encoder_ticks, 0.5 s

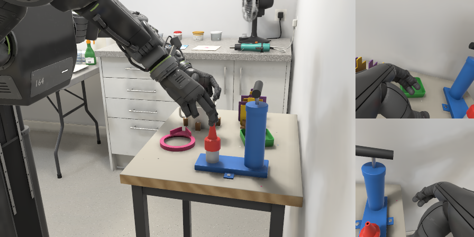R joints 123 26 -129 118 -118 61 -34, 524 -65 1018, 18 36 -91, 82 -57 -7, 70, tips 13 -2 104, 20 81 106, 5 80 106, -8 34 56, -18 33 49. L joints 73 76 -95 128 15 -29 135, 501 183 980, 29 -76 -58, -94 -35 0, 36, tips 12 -15 104, 20 -63 105, 5 -64 105, -8 -34 56, -18 -33 50. Torso joints 726. Base. Camera 656 -796 1292, -23 91 -36, 97 23 -3
3453,2340,582,3395,711,2738,1656,70,13,-2,104,20,81,106,5,80,106,-8,34,56,-18,33,49,2875,2909,969,3501,2213,1719,3585,36,12,-15,104,20,-63,105,5,-64,105,-8,-34,56,-18,-33,50,726,0,0,2048

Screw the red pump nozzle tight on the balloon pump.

3347,2711,632,3540,395,2566,1589,70,13,-2,104,20,80,106,5,80,106,-8,34,55,-17,33,50,2878,2909,968,3501,2216,1718,3583,36,12,-15,104,20,-64,105,6,-63,105,-8,-34,55,-18,-33,50,726,0,0,2048
